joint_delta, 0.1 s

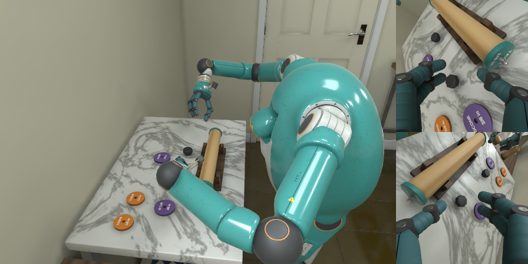R joints 35 66 -15 114 113 -73 -12, 395 -174 140, 0 78 -63, 61 50 62, 46, tips 0 -32 145, 12 31 147, -12 31 147. L joints 40 74 -32 112 -59 61 158, 393 173 101, -2 -78 -62, -62 50 -60, 45, tips 0 31 145, 12 -31 147, -12 -32 147. Torso joints 477. Base. Camera 235 934 721, 13 -85 -51, -99 -14 -3

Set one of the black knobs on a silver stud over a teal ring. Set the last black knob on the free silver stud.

R641476412508397429452501t500499500i500500500m500500500 L637463431506366576491501t500501500i500499500m500500499
